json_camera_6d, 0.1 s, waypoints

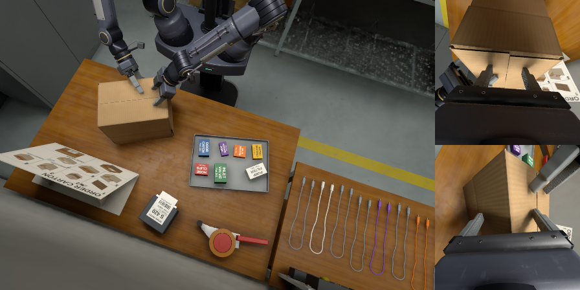R -324 -248 1070, 41 80 44, 15 41 -90, 110. L -251 -200 1009, -62 35 70, 17 93 -32, 64. Base. Camera 1937, 6 -33 -94
{"right": {"position": [-0.324, -0.248, 1.070], "rotation": [0.899, -0.435, -0.044, 0.155, 0.410, -0.899], "gripper": 0.110}, "left": {"position": [-0.251, -0.200, 1.009], "rotation": [0.767, 0.078, 0.637, 0.170, 0.932, -0.319], "gripper": 0.064}, "base": [0.000, 0.000, 0.000]}

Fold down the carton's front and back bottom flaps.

{"right": {"position": [-0.342, -0.287, 1.050], "rotation": [0.896, -0.442, -0.040, 0.163, 0.411, -0.897], "gripper": 0.110}, "left": {"position": [-0.252, -0.199, 1.013], "rotation": [0.771, 0.062, 0.634, 0.178, 0.935, -0.308], "gripper": 0.064}, "base": [0.000, 0.000, -0.002]}
